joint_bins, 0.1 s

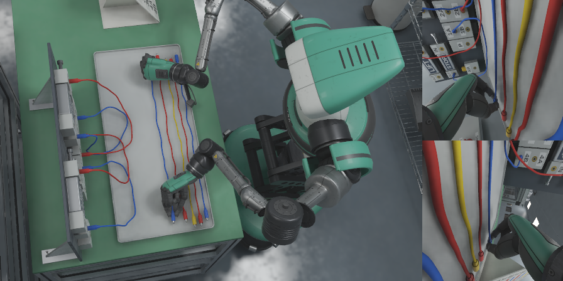R joints 128 48 -125 122 34 -97 50, 549 -291 24, 13 -84 -53, 99 13 3, 0, tips 14 35 124, 16 57 126, 6 44 64, -10 41 57, -21 40 52. L joints 134 31 -130 118 46 -95 59, 555 224 24, 15 84 -53, -99 16 -3, 0, tips 14 -36 124, 16 -58 126, 7 -44 64, -10 -41 57, -22 -41 52. Torso joints 157. Base. Camera 720 570 1592, -19 -33 -93, -97 20 13

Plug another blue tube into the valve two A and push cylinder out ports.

129 128 129 127 129 129 126 0 127 127 128 127 130 128 128 128 129 128 129 129 128 129 128 129 128 129 127 129 129 126 0 128 131 130 128 126 130 128 128 128 128 127 128 129 129 129 128 128 128 128
